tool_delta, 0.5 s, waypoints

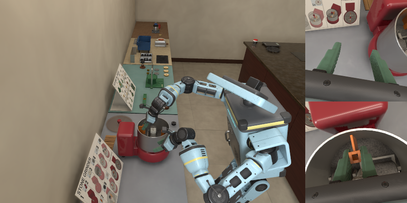R -36 978 1159, -44 90 -1, 2 2 100, 17. L 48 913 920, -66 70 29, 40 0 91, 54. Base. Camera 1197, 1 56 83, 100 -2 0

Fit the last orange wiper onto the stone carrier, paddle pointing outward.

R495501511500500500484 L500500500 B500500500
